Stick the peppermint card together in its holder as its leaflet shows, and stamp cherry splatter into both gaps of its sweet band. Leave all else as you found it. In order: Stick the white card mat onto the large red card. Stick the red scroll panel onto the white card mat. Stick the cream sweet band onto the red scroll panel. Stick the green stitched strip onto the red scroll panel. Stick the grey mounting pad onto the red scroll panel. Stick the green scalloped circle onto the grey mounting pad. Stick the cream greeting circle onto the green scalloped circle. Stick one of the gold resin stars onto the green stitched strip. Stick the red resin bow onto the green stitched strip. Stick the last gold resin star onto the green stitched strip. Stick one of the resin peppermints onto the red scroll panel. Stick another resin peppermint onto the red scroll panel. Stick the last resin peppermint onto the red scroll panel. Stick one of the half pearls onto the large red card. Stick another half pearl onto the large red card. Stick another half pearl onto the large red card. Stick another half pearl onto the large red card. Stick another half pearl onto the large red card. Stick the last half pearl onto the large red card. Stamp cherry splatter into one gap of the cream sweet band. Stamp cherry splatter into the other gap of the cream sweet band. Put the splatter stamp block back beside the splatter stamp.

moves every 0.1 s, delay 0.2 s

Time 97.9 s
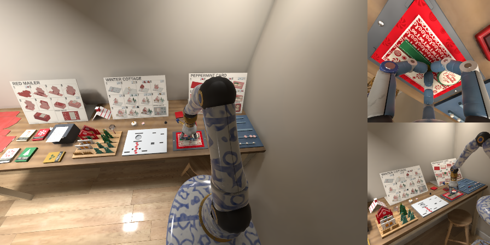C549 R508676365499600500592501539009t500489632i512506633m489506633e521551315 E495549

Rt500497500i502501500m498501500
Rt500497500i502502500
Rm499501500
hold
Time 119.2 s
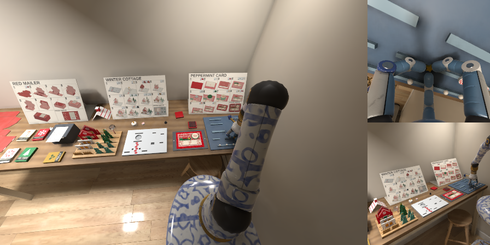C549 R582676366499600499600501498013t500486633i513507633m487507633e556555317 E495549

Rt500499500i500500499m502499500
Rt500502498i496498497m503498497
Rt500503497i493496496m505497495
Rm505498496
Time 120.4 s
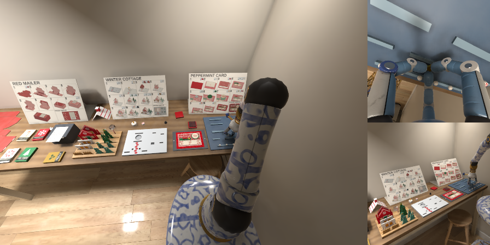C549 R575670366500600500600500498009t500488633i511507633m489506633e552551314 E495549

R448499499500500499500
R448500499501500499500
R448500499501500499500
R447499499i495497497
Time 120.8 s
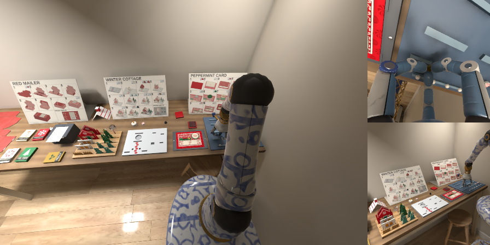C549 R553669366502600501600498498009t500488633i511507633m489506633e540547312 E495549

R447500499500500499500
R448500498e476500497
R448500498501500499500e477501497
R448501499501501499500
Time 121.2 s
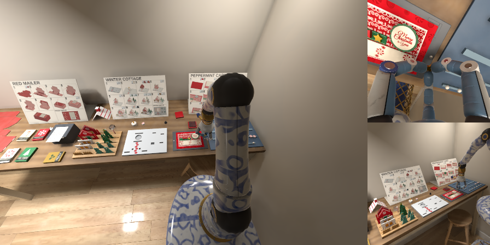C549 R530669365504600502600496498009t500488633i511507633m489506633e528546310 E495549

R448502499
R450504499500500499500
R456507499501500499500
R467509499
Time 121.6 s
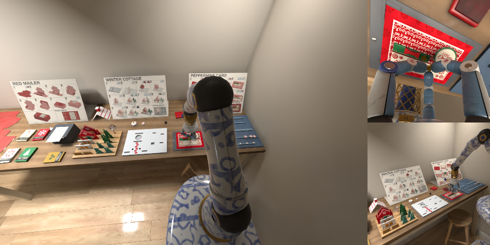C549 R508670364506600503600494497009t500488633i511507633m489506633e516547309 E495549

R479509499501499500500
R489505500
R497502500500500500500
R500500500
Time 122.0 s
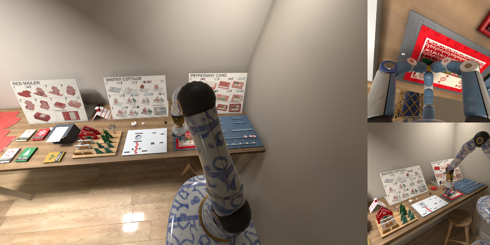C549 R495674364508600504600493497009t500488633i511507633m489506633e507551310 E495549

hold
R500500500
R501502500
R501505500
R500505500i496496498m506496495
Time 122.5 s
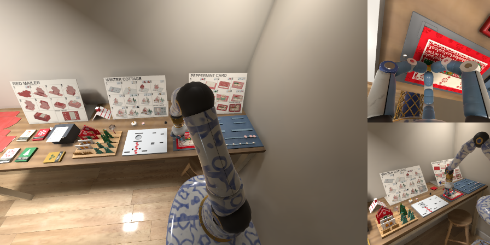C549 R495674364508600504600493497009t500488633i511507633m489506633e507551310 E495549

R500505500
hold
R501502500t500503498i496498498m504497497
Rt500501499i499499499m501499499
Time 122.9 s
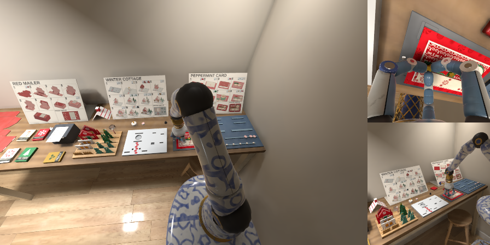C549 R495676364507600504600493497009t500488633i512506633m490506632e506552311 E495549

R500500500t500499500i500501500m499500500
Ri501501500m499501500
Rt500498500i502502500m498502500
Rt500498500m498502500
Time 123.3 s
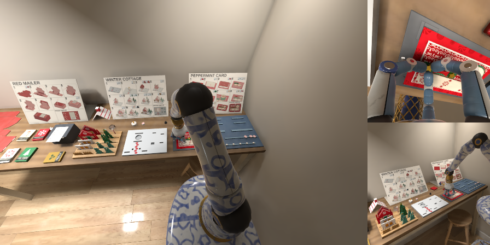C549 R495677364508600504600493497009t500487633i512506633m489505632e506552311 E495549

Rt500498500i502501500
hold
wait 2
R501498500498500504500
R501495500496500508500t500503500i497499500m502499501
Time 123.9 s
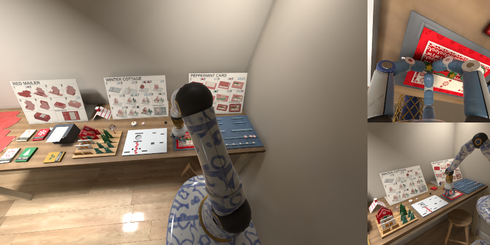C549 R495677364507600504600493497015t500485633i514508633m487507632e506552311 E495549

R500496501497500507500t500506500i495498500m504498501
Ri495498499m504497500
R499502501t500505499i495497499m505497499
R499505501t500505500i495497500m505497500
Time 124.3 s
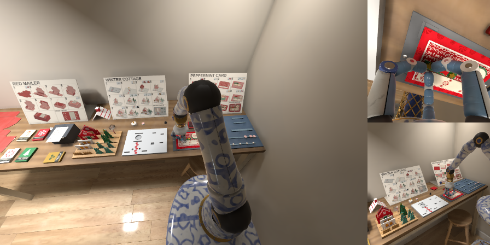C549 R495675364499600500600501497009t500489633i511506633m489506633e511552313 E495549

R500505500t500505500i496497500m504498500
R500504499t500502500i498499500m502499500
R500505499t500507494i490494492m510494492
Rt500514489i482489483m519489483
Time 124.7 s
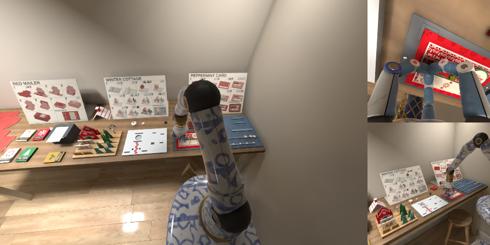C549 R494676365499600500600501497000t500493633i507504633m493504633e511552314 E495549

Rt500519484i476486475m524486475
Ri478487477m522487477
Rt500517486
R500498499
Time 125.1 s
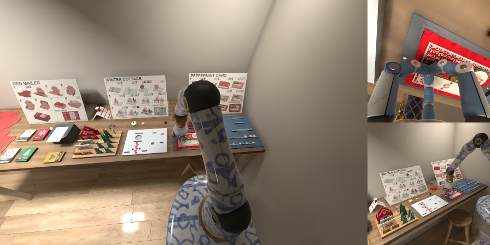C549 R494677365499600500600501497000t500495631i506503631m495503631e511553314 E495549

R501493499t500516486i478487478m522487478
R506486500t500510491i485491485m515491485
R514482501500499500500t500496498i499500496m500499496
R530486501t500487502i510506501m489506501
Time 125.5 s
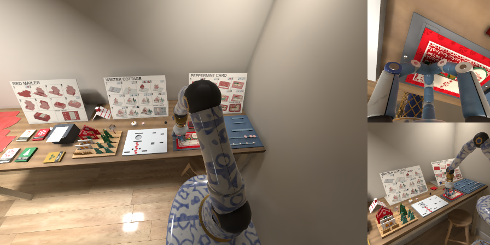C549 R495675364499600500600501497000t500494631i506503632m495503631e512552313 E495549

R545492502500499500500t500487503i511507502m488507502
R553496502500498500500t500491502
R556498502i505503501
R556500501499499499500
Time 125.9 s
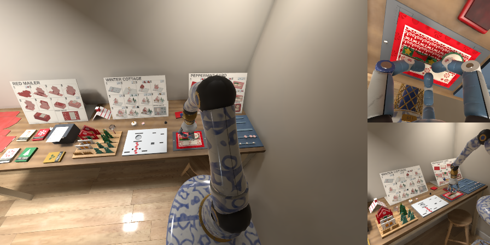C549 R510670365499600500600501499018t500482633i514508632m485508632e519548311 E495549

R557500502499498499500
R556500502500498499500
R556500502e529502502
R556500501500498500500
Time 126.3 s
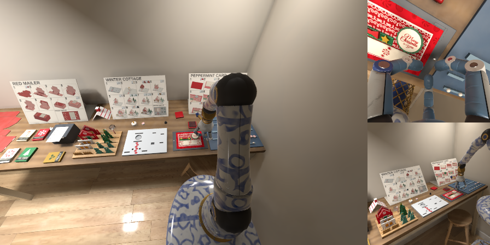C549 R534669366499600500600501502024t500480633i517510633m482510633e530546311 E495549

R557500501
R556500502500498499500
R555500502
R556500502500499499500
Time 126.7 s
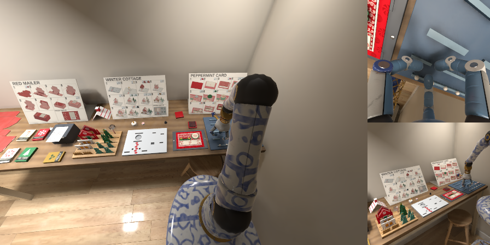C549 R559669367499600500600501504024t500480633i517510633m482510633e543548312 E495549

R556500502500498500500
R556500502
R556500501501499499500
R553502501
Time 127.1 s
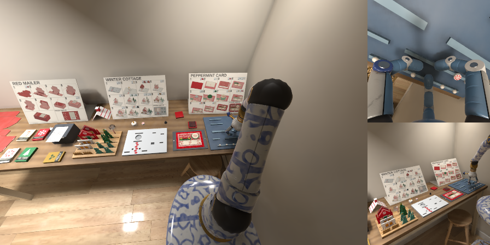C549 R583669368499600499600501507024t500480633i517510633m482510633e555552314 E495549

R549504501
R539505501
R526506501
R513504501500500499500
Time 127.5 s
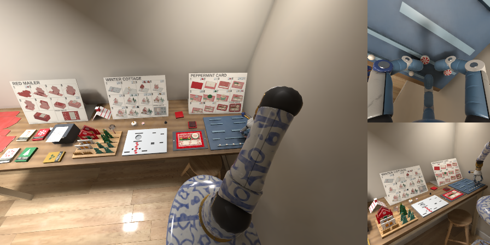C549 R606671368499600500600501508024t500480633i517510633m482510633e566558316 E495549

hold
hold
hold
R499504500
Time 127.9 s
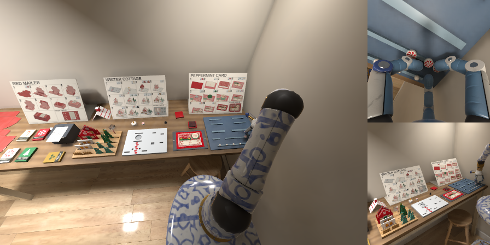C549 R611672369499600500600501508024t500480633i517510633m482510633e570562317 E495549

R498508500
R498510501500500501500
R499508501t500504500i498499500m503499500
R500505500t500506500i496497500m505498500
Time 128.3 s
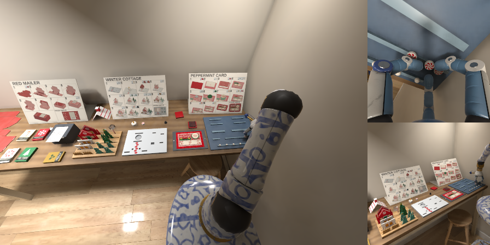C549 R610674369499600500600501508024t500480633i517510633m482510633e570563317 E495549

R500503499i496497500
Rt500504500i495497500m504497500
Rt500503501i499500500m504497500
Rt500499500i498499499m501499499
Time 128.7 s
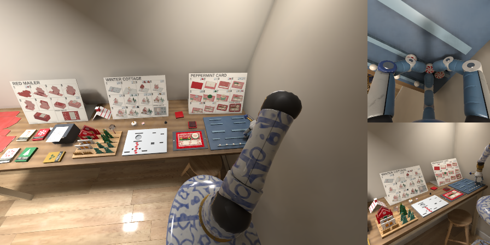C549 R610676369499600500600501508015t500486632i514508633m487508633e571564318 E495549

Rt500501499i495498497m504498497
R500502500t500501498i494497496m504497496
Rm504498497
R500501500t500502499
R500497500i495498497
R499492500
R493487500
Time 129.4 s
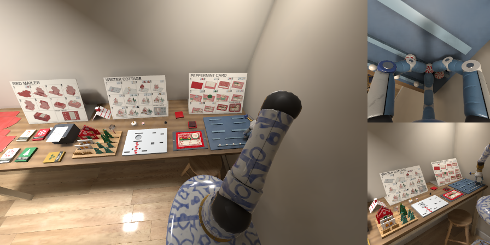C549 R610676369499600500600501508013t500486632i514507632m487507632e571564318 E495549

R485484500i496497497m505498497
R470488501
R456493501e478483495
R448496502t500503498e475484496
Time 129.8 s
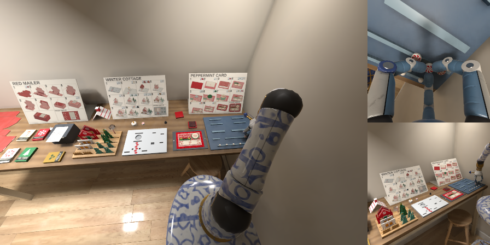C549 R607671369499600500600501508013t500487632i513507632m487507632e568560316 E495549

R445498502e473486498
R444500502499499500500e472489499
R444500502e472491500
R444500502499499500500e472492500
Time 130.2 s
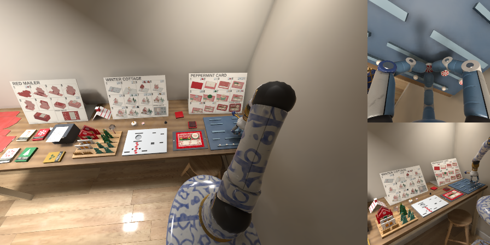C549 R586669370499600500600501508013t500486632i513507632m488507632e557553315 E495549

R444499502499499499500e473494500
R444500502499499500500e473496500
R445500502499499500500e473497500
R445500502499499500500
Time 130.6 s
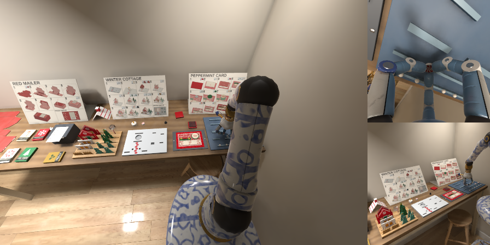C549 R561669370501600499600499509013t500486632i513507632m488507632e545550315 E495549

R444500501499499500500
R444500501499499500500
R445501502
R447504502500499500500
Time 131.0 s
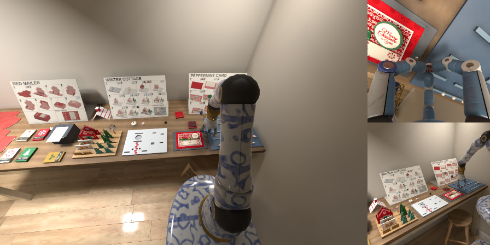C549 R537669371502600498599499511013t500486632i513507632m488507632e533549315 E495549

R451507502500499500500
R463510501499499500500
R476510501
R489506500
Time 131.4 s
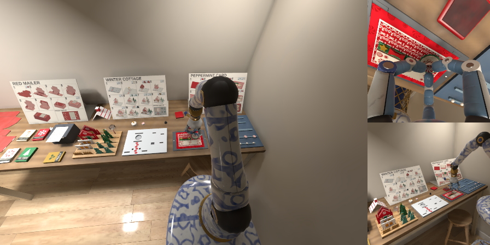C549 R514671372502600497599498512013t500486632i513507632m488507632e521551316 E495549

hold
hold
R500500500
R500501500t500504497m504497498
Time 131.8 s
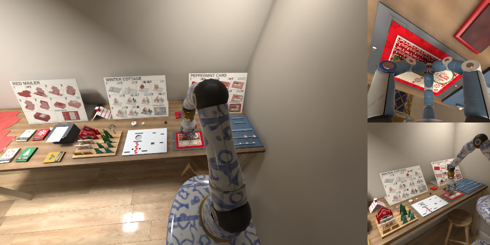C549 R507674372502600496599498512013t500486632i513507632m488507632e518554318 E495549

R500503500
R500504500501500499500
R500505500
R500504500
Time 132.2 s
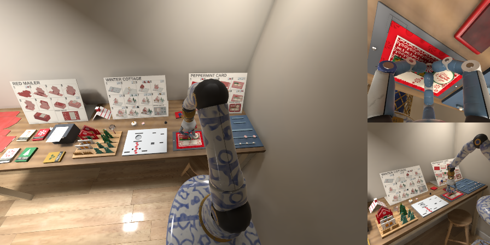C549 R507675372502600496599498512013t500487632i513507632m488507633e518554318 E495549

R500503500
R500502500t500503498i497497498m503498498
Rt500501499i499499499m501499499
Rt500499500i501500500m499500500
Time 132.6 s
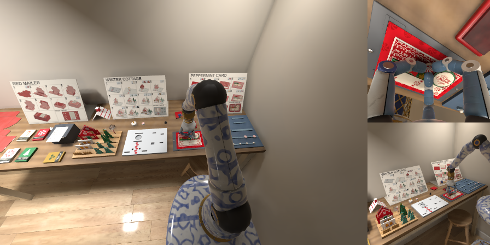C549 R507677372503600497599497512013t500487632i513507632m488507633e517555319 E495549

Rt500498500i501501500m499501500
Rt500498500i502501500m498501500
Rt500497500m498502500
Ri501501500m498501500
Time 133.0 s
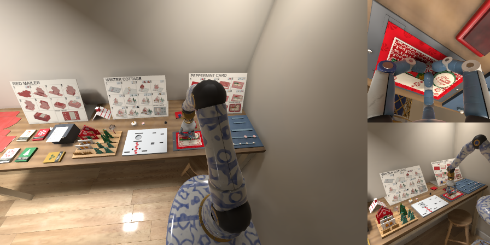C549 R507677372503600497599497512014t500486632i514507632m487507633e517555319 E495549

hold
Rt500499501
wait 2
R500497500501500502500
R500495500503500504500t500503500i498499500m503499500
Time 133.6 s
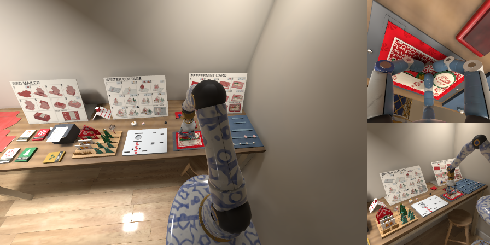C549 R507677372503600497599497512019t500482633i515508632m485509633e517555319 E495549

Rt500505500i496498500m505497500
Rt500505500i496498500
Rt500505500i496498500m505497500
Rt500505500i496498500m505497500
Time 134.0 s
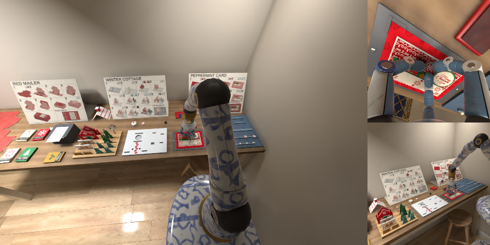C549 R507676372500600500599500512015t500485633i514508632m487508633e519553318 E495549

Rt500505500i496498500m505497500
Rt500505500i496498500m505497500
Rt500505500i496498500
Ri495497500m503498499
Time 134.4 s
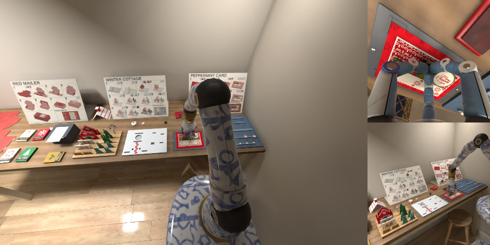C549 R507676372500600500599500512003t500491633i509505633m493504633e519553318 E495549

Rt500503497i496498497m505497496
Rt500504497i496497497m506496496
R500502500
R500504500
R500505500
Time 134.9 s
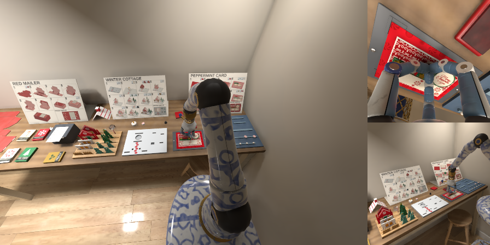C549 R507676372500600500599500512000t500493634i507504634m494504634e519553318 E495549

R500505500
hold
R500505500t500511493i487493490m513492489
Rt500517486i480488480m521487479
Rt500520483i476486475m525485473
